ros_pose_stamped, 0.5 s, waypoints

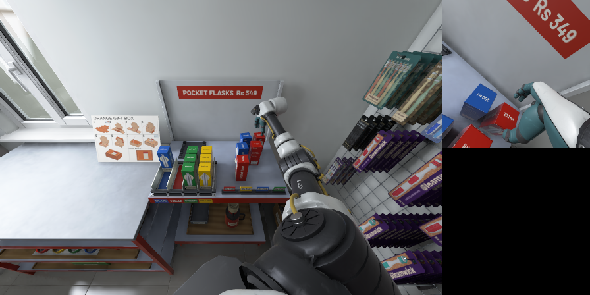R 475 -705 185, 0 0 -100, 85 -53 0, 70, tips 15 4 124, 24 89 125, 6 89 125, -10 40 66, -21 39 59. Base. Head -40 40. Camera 61 -61 674, 58 -49 -65, -64 -77 0
pose: {position: {x: 0.4750, y: -0.7046, z: 0.1853}, orientation: {x: 0.876, y: 0.483, z: -0.002, w: 0.001}}
gripper: {position: 0.0698}
thumb: {thumb_x: 0.0146, thumb_y: 0.0042, thumb_z: 0.1243}
index: {index_x: 0.0235, index_y: 0.0890, index_z: 0.1254}
middle: {middle_x: 0.0061, middle_y: 0.0888, middle_z: 0.1252}
ring: {ring_x: -0.0100, ring_y: 0.0404, ring_z: 0.0658}
little: {little_x: -0.0213, little_y: 0.0386, little_z: 0.0591}
base: {forward: 0.0000, left: 0.0000, turn_left: 0.000}
head: {pan: -0.697, tilt: 0.701}

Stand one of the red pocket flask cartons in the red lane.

pose: {position: {x: 0.4708, y: -0.7080, z: 0.1855}, orientation: {x: 0.876, y: 0.482, z: 0.000, w: 0.001}}
index: {index_x: 0.0235, index_y: 0.0892, index_z: 0.1254}
middle: {middle_x: 0.0060, middle_y: 0.0890, middle_z: 0.1252}
ring: {ring_x: -0.0100, ring_y: 0.0404, ring_z: 0.0659}
little: {little_x: -0.0206, little_y: 0.0387, little_z: 0.0583}
base: {forward: 0.0001, left: 0.0000, turn_left: 0.000}
head: {pan: -0.695, tilt: 0.701}
